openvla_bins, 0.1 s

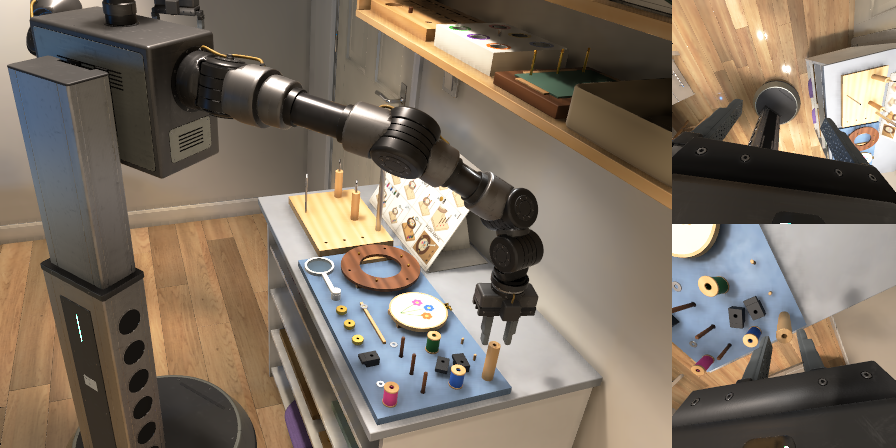R 323 229 1238, -5 86 50, 100 1 8, 36. L -432 -508 1699, -5 86 50, 99 11 -9, 110. Base. Camera 930, 5 -86 -50

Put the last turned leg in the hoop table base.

128 134 131 128 128 128 82 128 128 128 128 128 128 255 128 128 128
